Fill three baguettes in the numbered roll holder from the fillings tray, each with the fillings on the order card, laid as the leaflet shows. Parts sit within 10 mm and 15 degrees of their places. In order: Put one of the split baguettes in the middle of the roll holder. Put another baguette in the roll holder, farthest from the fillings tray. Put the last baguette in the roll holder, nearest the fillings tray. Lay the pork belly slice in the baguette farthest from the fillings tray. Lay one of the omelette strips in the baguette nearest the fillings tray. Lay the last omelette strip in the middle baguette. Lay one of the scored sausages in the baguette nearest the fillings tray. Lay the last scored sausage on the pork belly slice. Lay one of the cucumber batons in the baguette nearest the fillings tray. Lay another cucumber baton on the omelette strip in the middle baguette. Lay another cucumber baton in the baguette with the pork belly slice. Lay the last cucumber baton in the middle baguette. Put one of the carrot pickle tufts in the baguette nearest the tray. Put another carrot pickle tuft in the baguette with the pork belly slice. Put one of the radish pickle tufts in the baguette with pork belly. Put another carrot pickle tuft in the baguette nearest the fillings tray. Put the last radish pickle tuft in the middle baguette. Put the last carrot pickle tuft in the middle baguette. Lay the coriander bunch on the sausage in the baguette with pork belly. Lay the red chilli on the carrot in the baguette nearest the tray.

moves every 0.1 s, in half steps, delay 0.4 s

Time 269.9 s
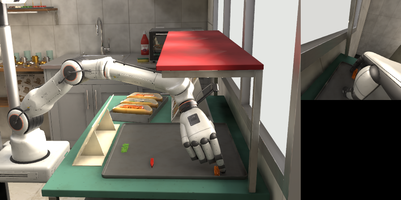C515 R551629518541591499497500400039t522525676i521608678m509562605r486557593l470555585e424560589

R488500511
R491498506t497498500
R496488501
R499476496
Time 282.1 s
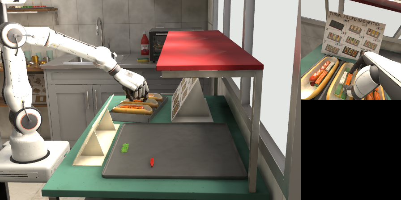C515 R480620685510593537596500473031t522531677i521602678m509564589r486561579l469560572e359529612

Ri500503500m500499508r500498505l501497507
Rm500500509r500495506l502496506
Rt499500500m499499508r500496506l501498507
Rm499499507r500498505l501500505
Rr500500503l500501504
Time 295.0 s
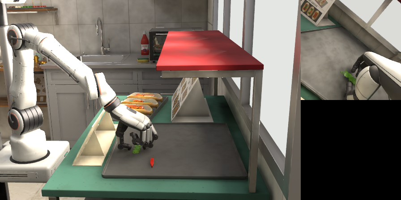C515 R483635557500600500600500500023t523536655i524597656m509562605r486557594l470555585e372530606

Rt500502500i500496501
Rt500498499i499500500
Rt500501499i500498499m500500497r500500497l501501498
Rm500499495r500500496l501501496
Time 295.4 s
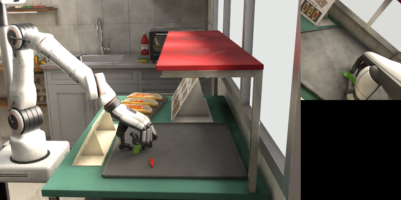C515 R483635557500600500600500500016t524540655i525592656m509562605r486557594l470555585e372530606

R498500500t500504499i500496499r500500496
Rm500500495r500500496l501501496
Rm500500495r500500496l501501497
Rt500504499r500500496l500501497
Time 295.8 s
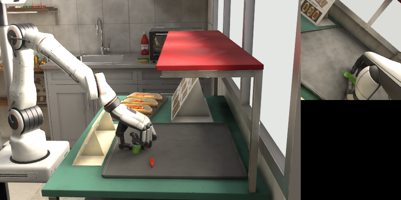C515 R483635557500600500600500500014t524540654i525590656m509562603r486557591l470556583e372530606

R498498500i500496499m500500496r500501496l500500497
R498490500m500501496r500501496l500501497
R498480500l500501497
R501474506500498500500t501504499m500501498r499502498
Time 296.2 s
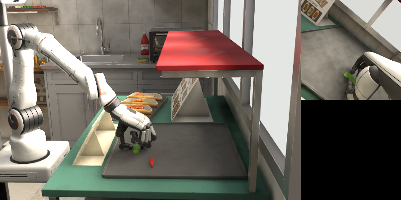C515 R483635557500600500600500500013t524541654i525589656m509561597r486557587l470557578e372530606

R501474514500496500500
R499480533500492500500
R501482551500488500500
R502482573500484500500
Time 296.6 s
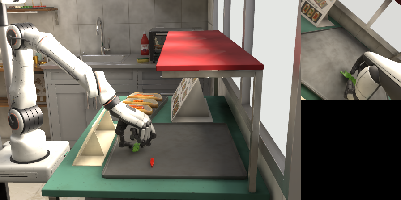C515 R483632557500600500600500500013t524541654i525589656m509562593r486558583l469558575e371530607

R502482590502478500500
R502480600502476500500
R503480604502476502500
R503480604502476502500
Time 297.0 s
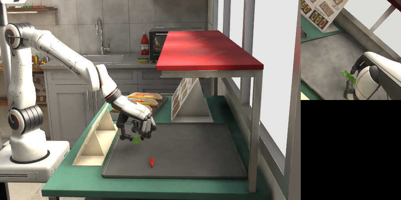C515 R483628569500600500600500510013t524541655i525589656m509563592r486559582l469558574e367529610

R503480604504474499500
R503480604504476499500
R505480603504476501500
R505482603504476501500
